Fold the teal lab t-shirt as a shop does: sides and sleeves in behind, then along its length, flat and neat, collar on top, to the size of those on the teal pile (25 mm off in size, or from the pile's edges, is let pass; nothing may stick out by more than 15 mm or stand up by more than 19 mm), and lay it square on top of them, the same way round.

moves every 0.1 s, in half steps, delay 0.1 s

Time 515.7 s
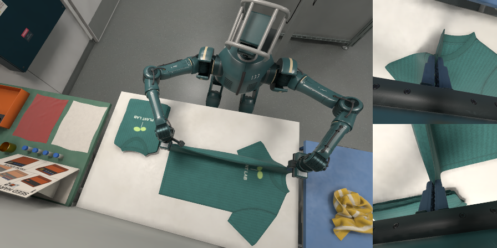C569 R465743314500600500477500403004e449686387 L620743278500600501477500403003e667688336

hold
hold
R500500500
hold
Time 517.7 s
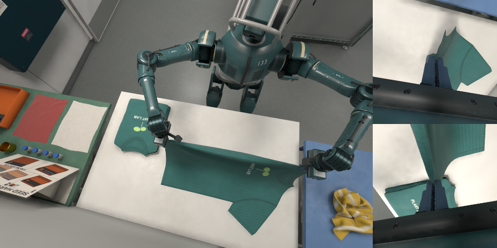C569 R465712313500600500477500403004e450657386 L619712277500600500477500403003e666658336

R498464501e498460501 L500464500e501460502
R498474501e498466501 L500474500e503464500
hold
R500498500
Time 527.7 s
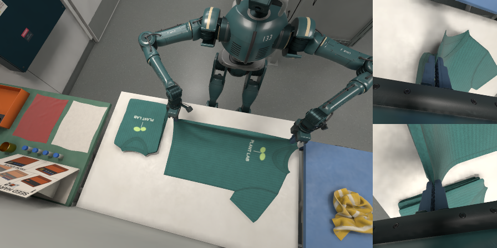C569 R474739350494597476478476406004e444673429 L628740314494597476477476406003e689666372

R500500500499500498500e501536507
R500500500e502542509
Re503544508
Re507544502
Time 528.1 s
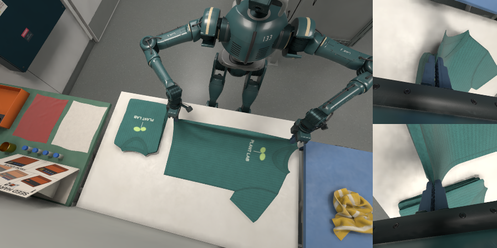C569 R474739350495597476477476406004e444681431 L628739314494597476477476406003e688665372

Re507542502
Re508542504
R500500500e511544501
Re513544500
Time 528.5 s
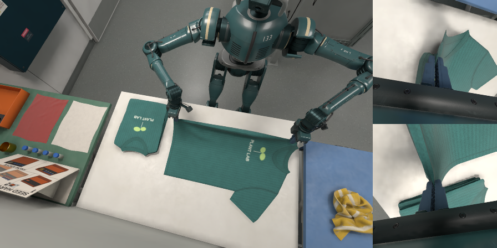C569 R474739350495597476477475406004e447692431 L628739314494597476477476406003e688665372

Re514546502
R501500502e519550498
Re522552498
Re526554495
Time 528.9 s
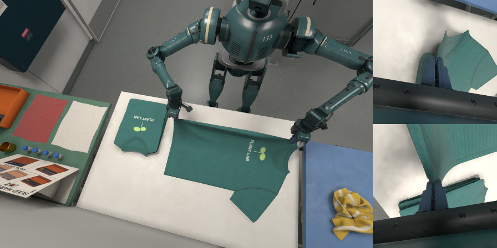C569 R474739350495597476478475406004e449700431 L628739314494597476477476406003e688665372

Re531556494
R500502500e535558490
Re540556489
R501506507e528544501 L502506506497500500500
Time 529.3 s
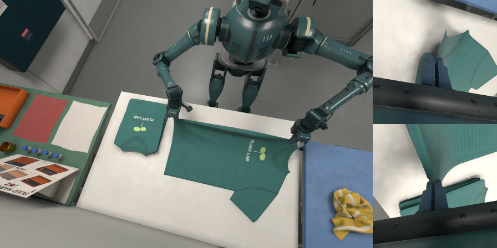C569 R474739350495597476478475406004e455712430 L628739314494597476477476406003e688665372

R502518519495500504500e502516529 L506516518493500501500
R505526529491502505500e484498551 L509528528491500502500
R509528534490500503500 L509528531490500503500
R509530534490500500500 L509530534490500503500
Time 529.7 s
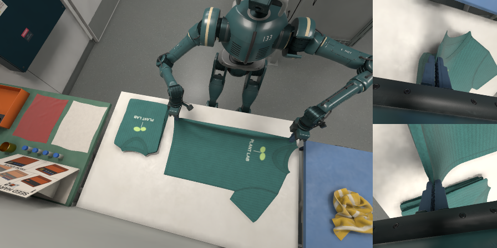C569 R475743355492596472478471407004e457716438 L629743318494596472477471407003e692667376

R506530531490500500500 L507530532491500502500
R505530532490500503500 L507530532491500502500
R506530533490500503500 L507530532490500503500
R506530533490502503500 L507530532490500503500
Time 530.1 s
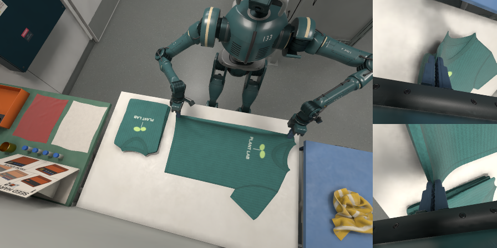C569 R476749361491593465479464409004e455716450 L631750325492593465478464409003e696671381

R507530532490500503500 L507530532490500503500
R507530532490500503500 L509530531488498501500
R506530533490500503500 L509530531488498501500
R506530533488500501500 L509528531487500503500
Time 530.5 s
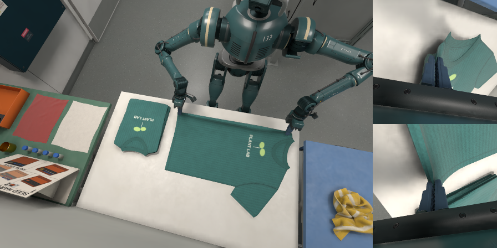C569 R478755368490590458479457412004e455713461 L632756332490590458479457412003e699674386

R506530533488500501500 L507528532488500504500
R507530532490500503500e515500552 L507530532490500503500
R507530532488500504500e525510554 L509530531488500501500e508516519
R506530533488502504500 L509530531487500503500e506518521
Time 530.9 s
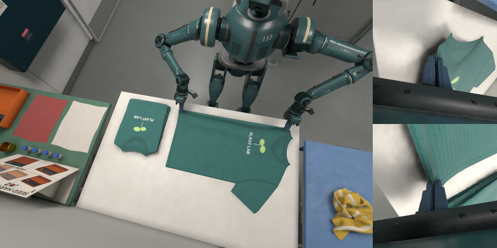C569 R480762375489586451480449416004e457713473 L634762339488586451480449416003e701677390

R507530535488502504500 L507530532487500503500
R507524528490500503500 L505524526490500503500
R503514513
R500504503 L502502503
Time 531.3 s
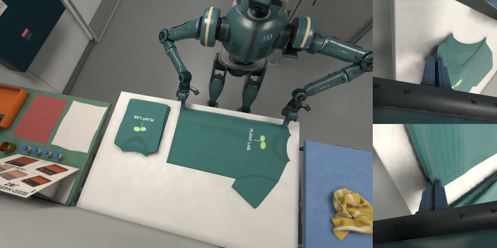C569 R481767381487582444481443420004e460712480 L635767345487582445481443420003e702679392

hold
hold
hold
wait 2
R500498500500500500511 L500498497500500500510
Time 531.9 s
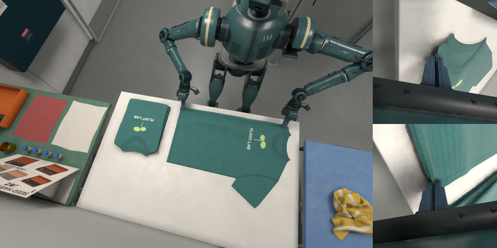C569 R481767381487582444481442420004e461712481 L636768345486582444481443420003e702679393

R499494498500500500521 L500494497500500500520
R499492498 L500492497
R500492500500500500507 L498492501500500500511
R503496510 L500494510
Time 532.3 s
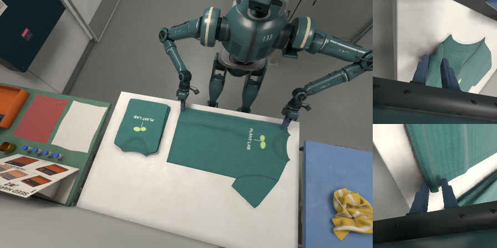C569 R481766381487582444481442420026e460712481 L636767345487582444481443420026e702678393

R506496521 L504496522
R508496529 L508498529
R507496532e514492535 L509496534
R508494537e534506547 L508492537
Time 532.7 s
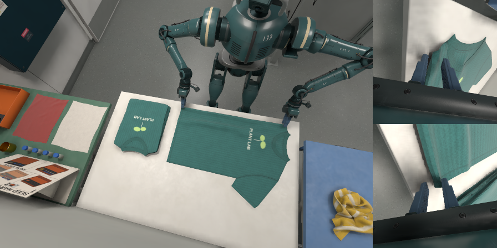C569 R482765386487582444481443420026e460709484 L637766349487582444481443420026e703678396

R508492537e543512552 L510490535
R504492525e531506534 L506494523
hold
hold
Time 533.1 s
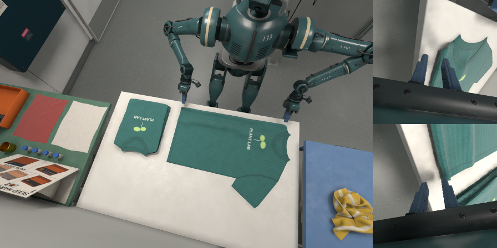C569 R484763392487582444481442420026e467710493 L638764355487582444481443420026e705676402

hold
R499496496504500499524 L499494496503500498524
R499490488509500498500 L497488490508500497500
R496486482512500496500 L495486484513500497500
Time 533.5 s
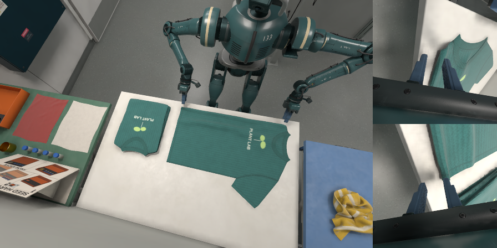C569 R483763391487583446481444419037e466710492 L638763355487583446481444419034e705676402

R497484480515500496500 L495484481513500497500
R496484478515500496500 L496484478515500496500
R495484474516500495500 L495484474518500496500
R494484469518500496500 L491484469518500496500
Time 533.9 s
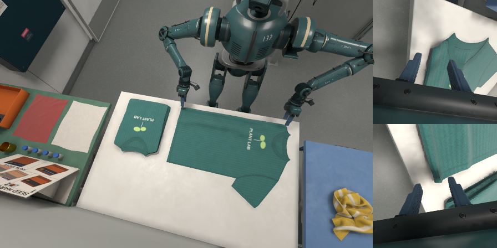C569 R482759386490589456479455413050e459711479 L637760349490589456479455413050e704676399

R494484464519500495500 L490484465519500495500
R494486459519500495500 L490486462519500495500
R491488456521500494500 L490486457520500497500
R490490452521500494500 L489490453520500497500
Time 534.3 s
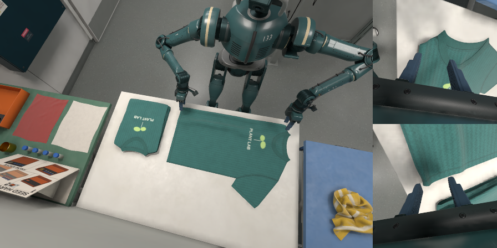C569 R481757379492594467478467408050e456713467 L635757343492594467478466408050e702676393

R491492449519500495500 L487492451521500494500
R489494447519498495500 L486494450521500494500
R488496446519498495500 L487496447519500495500
R490498445518500496500 L488498446518500496500
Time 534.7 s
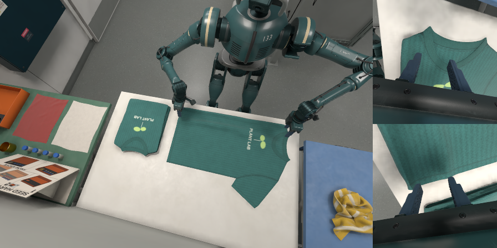C569 R478755367496599484477483404050e457719445 L632755330496599483477483404050e694676378

R491500446515500496500 L488500449518500496500
R488502449515500496500e509490430 L488500449516500498500
R487502451515500496500e508486435 L487502451513500497500
R491502456512500499500e511490443 L490504457510500497500
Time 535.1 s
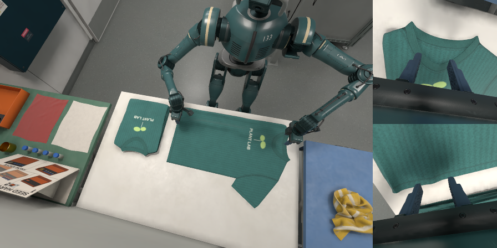C569 R475756356499600495477495403050e460718430 L629756320499600495477495403050e685676368

R493504462509500498500e509488453 L493504465510500497500
R494502479504500499500 L496502478
R497500492
R500500500500500500500
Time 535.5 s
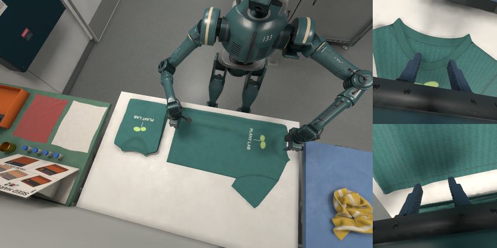C569 R474756351500600500477500403050e461716423 L628756315500600500477500403050e680676363

hold
B501500500
B509500500
B524500500
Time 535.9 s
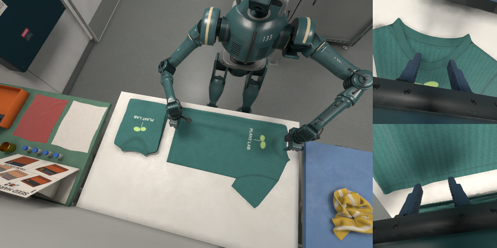C569 R474756351500600500477500403050e461716423 L628756315500600500477500403050e680676363

B540500499
B551500499
B554500499
B551501500
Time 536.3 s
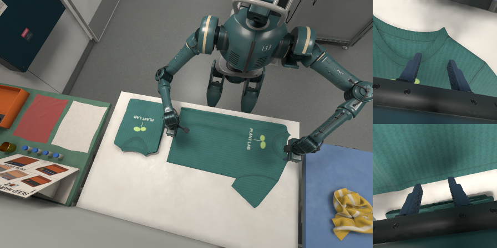C569 R469756331500600500476500403050e456716403 L623756295500600500477500403050e675676344

B541501500
R501498502 B526500500
hold
hold
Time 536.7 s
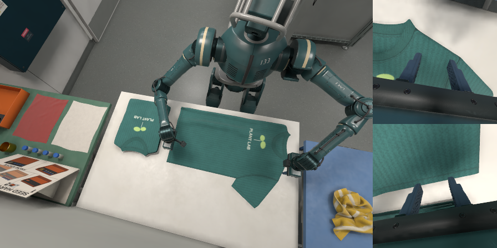C569 R467756319500600500476500403050e454716392 L620757282500600500477500403050e673676332

hold
hold
hold
hold
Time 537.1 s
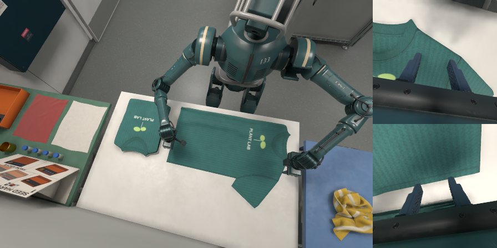C569 R467756320500600500476500403050e454716392 L620756283500600500477500403050e673676332

hold
R500514500 L500514500
R498528501 L500528500
R500540503 L501540502
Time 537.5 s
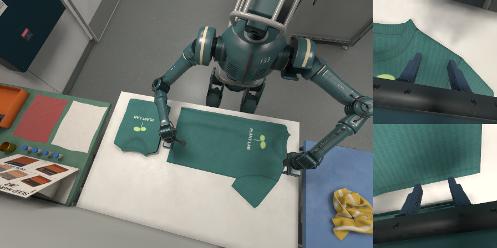C569 R467759320500600500476500403050e454717392 L620759283500600500477500403050e672678332

R500542503 L500544503
R500540503 L500542503
R500532500 L501534502
R500522500 L501522502
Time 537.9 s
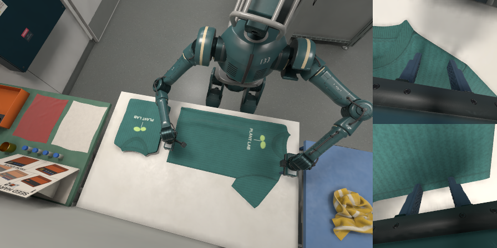C569 R467766320500600500476500403050e455719394 L620767284500600500477500403050e671680331

R500514500 L500514500
R500510500 L499508498
R500508500 L500508500
R500508500 L500508500
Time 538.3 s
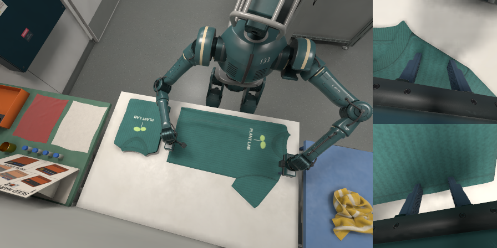C569 R466769320500600500476500403050e455719394 L620770284500600500477500403050e670682331

R500510500 L500508500
L500506500
hold
hold
R500510500500500500492 L500504500502500499491
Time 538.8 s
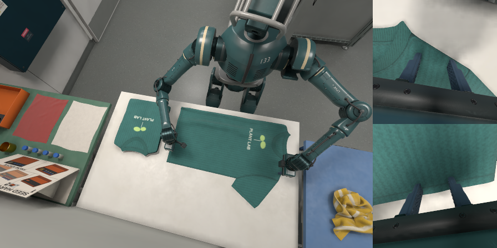C569 R466769320500600500476500403050e455719394 L621770284500600500477500403050e670683331

hold
L499504498500500500500
hold
R501510502500500500494 L500504500500500500495
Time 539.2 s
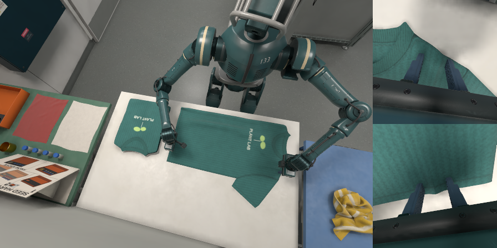C569 R466769320500600500476500403042e455719394 L620770284500600500477500403041e670683330

hold
hold
hold
R500508500500500500494 L500504500500500500494
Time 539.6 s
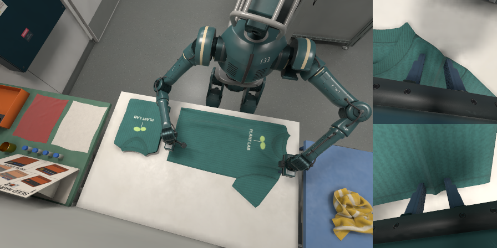C569 R467769320500600500476500403036e455719394 L620770284500600500477500403036e670683330

hold
hold
hold
R500508500500500500494 L500504500500500500494
hold
